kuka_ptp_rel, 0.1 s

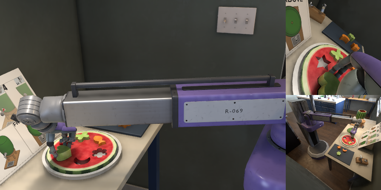R joints -31 89 264 -34 -103 112, 720 273 59, 1 1 -100, 9 -100 -1, 45, tips 14 16 122, 25 76 123, 6 75 123, -8 29 67, -17 31 59. Torso joints 580. Base. Camera 40 841 638, 48 -77 -42, -85 -52 -2

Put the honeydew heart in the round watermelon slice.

PTP_REL {A1 -0.01, A2 -0.15, A3 0.3, A4 0.02, A5 0.12, A6 0.09}
GRIP(30.2)
